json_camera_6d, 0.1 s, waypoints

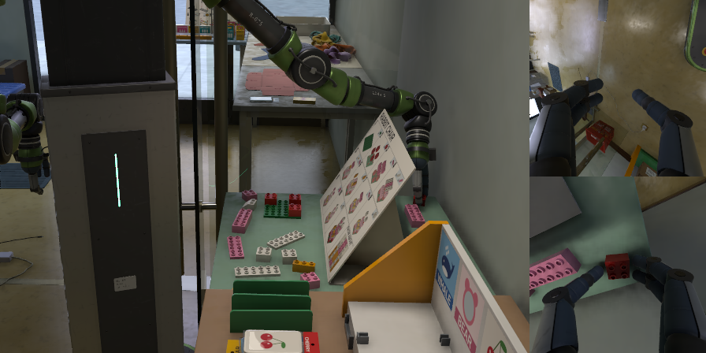R 419 51 1643, 13 94 33, 32 -35 88, 40, tips 0 -29 145, 12 28 147, -12 28 146. L -620 13 1685, -8 59 81, 9 81 -58, 41, tips 0 29 145, 12 -28 147, -12 -28 147. Base. Camera 1436, 2 -93 -37
{"right": {"position": [0.419, 0.051, 1.643], "rotation": [-0.941, 0.009, 0.340, 0.315, -0.351, 0.882], "gripper": 0.040, "thumb": [0.000, -0.029, 0.145], "index": [0.012, 0.028, 0.147], "middle": [-0.012, 0.028, 0.146]}, "left": {"position": [-0.620, 0.013, 1.685], "rotation": [0.993, -0.025, 0.112, 0.086, 0.809, -0.581], "gripper": 0.041, "thumb": [0.000, 0.029, 0.145], "index": [0.012, -0.028, 0.147], "middle": [-0.012, -0.028, 0.147]}, "base": [0.000, 0.000, 0.000]}

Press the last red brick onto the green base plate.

{"right": {"position": [0.419, 0.052, 1.642], "rotation": [-0.941, 0.009, 0.339, 0.315, -0.351, 0.882], "gripper": 0.033, "thumb": [0.000, -0.025, 0.145], "index": [0.012, 0.023, 0.147], "middle": [-0.012, 0.024, 0.146]}, "left": {"position": [-0.620, 0.013, 1.685], "rotation": [0.993, -0.029, 0.114, 0.091, 0.806, -0.585], "gripper": 0.040, "thumb": [0.000, 0.029, 0.146], "index": [0.012, -0.029, 0.146], "middle": [-0.012, -0.029, 0.146]}, "base": [0.000, 0.000, 0.000]}
